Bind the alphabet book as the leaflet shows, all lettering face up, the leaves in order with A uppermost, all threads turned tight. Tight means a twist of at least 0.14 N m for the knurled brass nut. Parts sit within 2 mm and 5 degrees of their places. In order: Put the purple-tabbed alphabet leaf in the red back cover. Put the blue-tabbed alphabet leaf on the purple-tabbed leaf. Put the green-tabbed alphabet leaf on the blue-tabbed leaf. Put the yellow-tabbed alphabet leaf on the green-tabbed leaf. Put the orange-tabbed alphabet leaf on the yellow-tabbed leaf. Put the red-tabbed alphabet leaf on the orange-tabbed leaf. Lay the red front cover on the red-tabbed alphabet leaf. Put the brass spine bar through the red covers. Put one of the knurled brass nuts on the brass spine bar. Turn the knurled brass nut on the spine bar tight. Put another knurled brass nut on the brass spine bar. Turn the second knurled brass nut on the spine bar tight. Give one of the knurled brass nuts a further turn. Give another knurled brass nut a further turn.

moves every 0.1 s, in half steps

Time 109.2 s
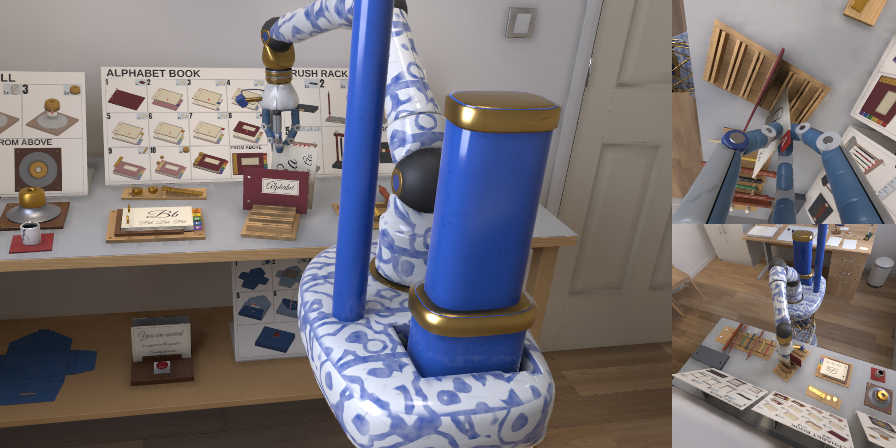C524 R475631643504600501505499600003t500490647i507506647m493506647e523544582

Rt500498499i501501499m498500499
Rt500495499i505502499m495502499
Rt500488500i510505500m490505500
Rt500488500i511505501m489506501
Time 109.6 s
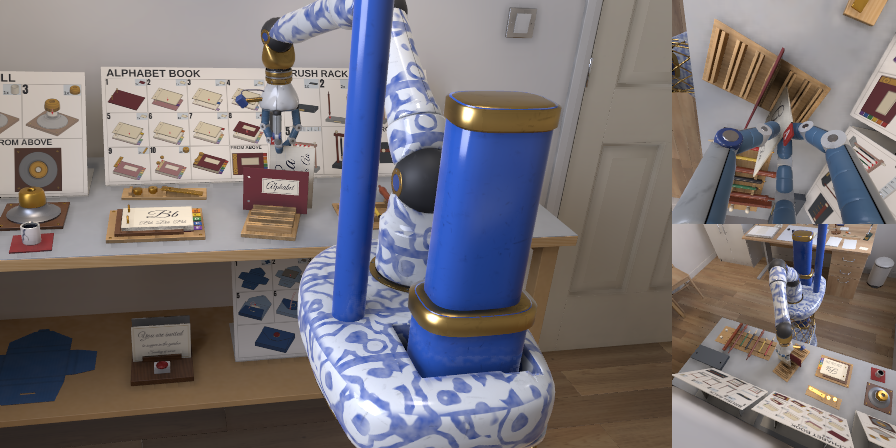C524 R475631643504600501505499600012t500484646i511507646m489507646e523544582

R504500500500500507500t500493501i509504501
R509500499500500516500
R519498500501500529500
R523500500500498539500m499500500e578476493
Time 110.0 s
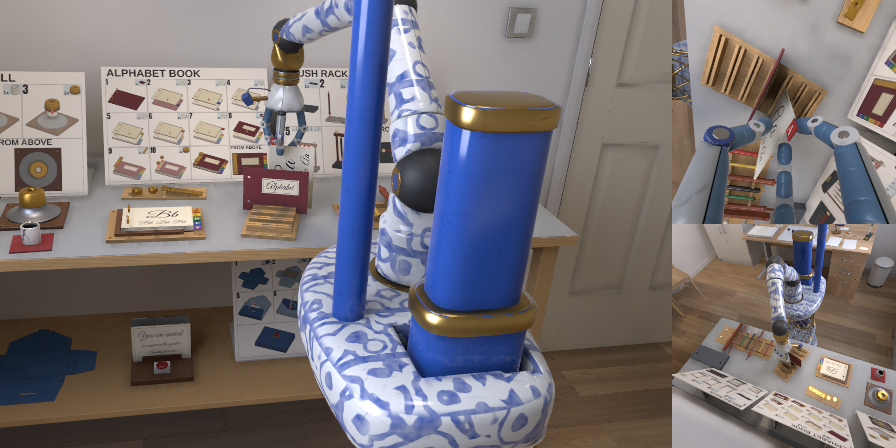C524 R477631643493600502505499600029t500477647i519511647m481512647e529541581

R527502498500498547500e592480494
R529504499500498551500e600488496
R529504499501500553500e607500499
R529506499501500556500
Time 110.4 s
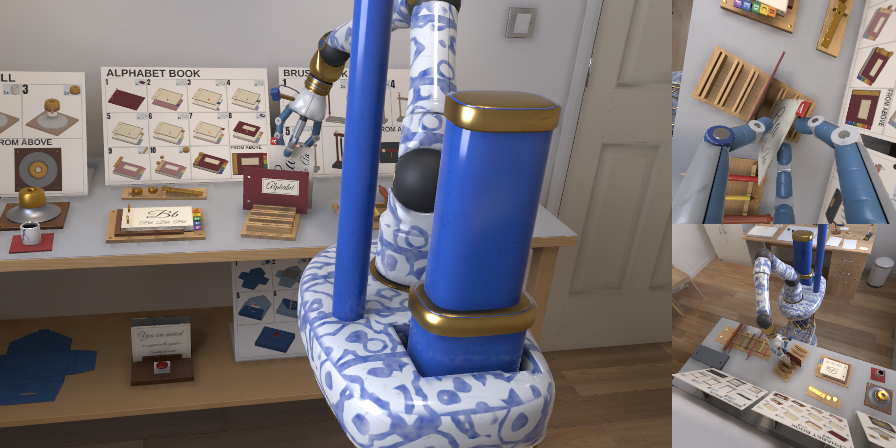C524 R481631642459591503505499600030t500477647i520511647m481512647e549539580

R529508499501498556500
R529510499502498555500
R527512498502500555500
R527512498501500556500t500504500i498499500m503498500
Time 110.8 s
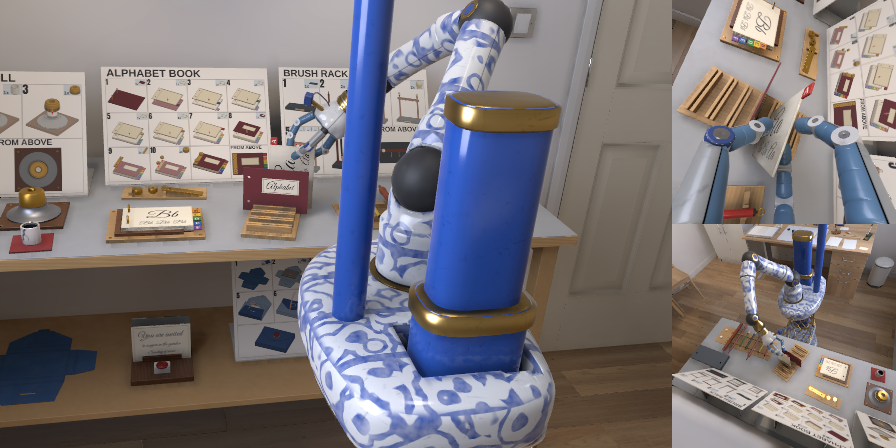C524 R487632642428569505505499600030t500477647i520511647m480512647e574549583

R527512498501498556500t500506500i496497500m505497500
R525512499502498555500t500506500
R522512498502498550500t500506500i495497500m505497500
R521512499501500544500t500506500i495498500m505497500
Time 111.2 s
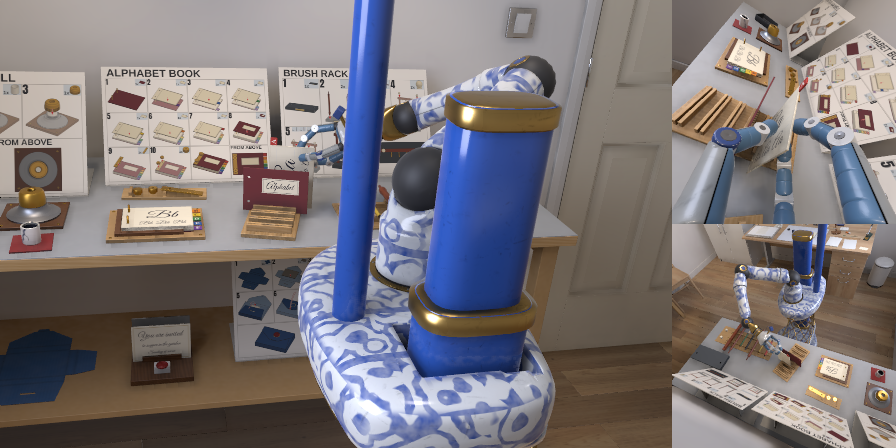C524 R492634642407537505505499600019t500484647i516509647m485509647e598575584

R515510498500500535500t500506500i495498500m505497500
R511506498501500525500t500506500i495497500m505497500
Rt500506500i495497500m505497500
Rt500506500i495497500m505497500
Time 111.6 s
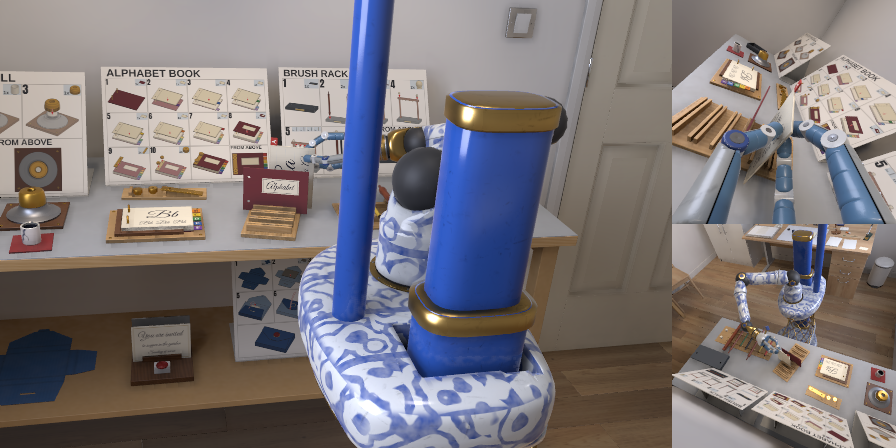C524 R494635642402520506506499600007t500490648i511506647m490506647e605591582

Rt500501499i495497499m501499499
Ri494496499
Rt500509496i493495496m508494495
Rt500519490i484489488m519488488
